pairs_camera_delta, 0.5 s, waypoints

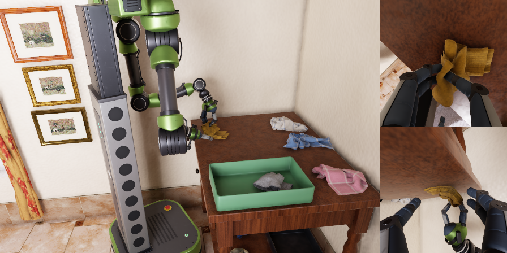R 63 56 1529, 44 17 88, -87 -17 46, 89, tips 0 -54 145, 12 52 147, -12 53 146. L 110 -13 1669, 1 89 46, 77 28 -57, 0, tips 0 7 141, 12 -10 145, -12 -10 145. Base. Camera 1542, -5 -90 -43

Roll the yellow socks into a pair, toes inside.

R: position x=+0 y=+0 z=+0 grip=-1 thumb thumb_x=+0 thumb_y=+0 thumb_z=+1 index index_x=+0 index_y=+0 index_z=+0 middle middle_x=+0 middle_y=+0 middle_z=+1 | L: position x=+13 y=-6 z=-12 rotation rx=+7.6 ry=-6.1 rz=+8.1 thumb thumb_x=+0 thumb_y=-22 thumb_z=-13 index index_x=+0 index_y=+19 index_z=-10 middle middle_x=+0 middle_y=+20 middle_z=-10 | base forward=+0 left=+0 turn_left=+0.0
